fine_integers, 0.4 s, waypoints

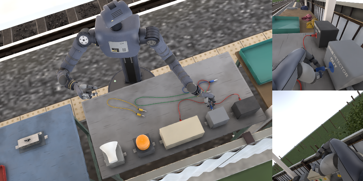R 498 -108 482, -11 99 -12, 97 13 20, 13, tips 15 27 125, 15 66 125, 6 44 74, -10 40 66, -22 39 60. L 435 652 51, 60 26 -75, 39 -92 0, 3, tips 16 -34 124, 16 -59 125, 7 -45 64, -10 -43 57, -22 -42 52. Base. Camera 1136 286 1930, -40 -9 -91, -3 100 -9
49800,-10765,48155,-10959,-14953,-12134,1285,1472,2717,12461,1526,6618,12532,639,4387,7411,-991,4009,6596,-2154,3880,5976,43545,65170,5093,-27628,-5632,-10334,279,1551,-3416,12396,1566,-5914,12524,674,-4477,6384,-1043,-4294,5716,-2216,-4185,5192,0,0,0

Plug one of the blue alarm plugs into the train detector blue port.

49786,-10759,48163,-10941,-14976,-12163,1265,1468,2727,12461,1504,6646,12531,634,4386,7404,-996,4034,6683,-2125,3881,6028,44444,65446,5079,-27629,-5636,-10339,0,1650,-4217,12194,1664,-5135,12233,670,-4557,6322,-1043,-4293,5616,-2116,-4185,5092,1,0,-3
